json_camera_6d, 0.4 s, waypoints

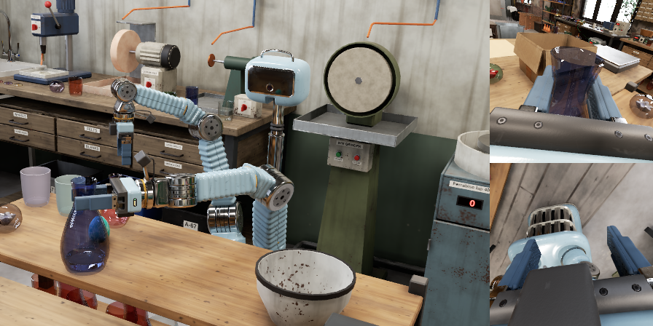R -399 -21 2002, -6 95 30, -32 -30 90, 94. L -348 75 1273, -92 6 -38, -39 -30 87, 45. Camera 1530, 6 -95 -30
{"right": {"position": [-0.399, -0.021, 2.002], "rotation": [-0.945, 0.043, -0.325, -0.322, -0.299, 0.898], "gripper": 0.094}, "left": {"position": [-0.348, 0.075, 1.273], "rotation": [0.059, -0.953, -0.298, -0.385, -0.297, 0.874], "gripper": 0.045}}

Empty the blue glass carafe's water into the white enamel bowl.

{"right": {"position": [-0.399, -0.021, 2.001], "rotation": [-0.945, 0.041, -0.325, -0.322, -0.298, 0.898], "gripper": 0.094}, "left": {"position": [-0.337, 0.037, 1.257], "rotation": [0.048, -0.962, -0.270, -0.402, -0.266, 0.876], "gripper": 0.035}}
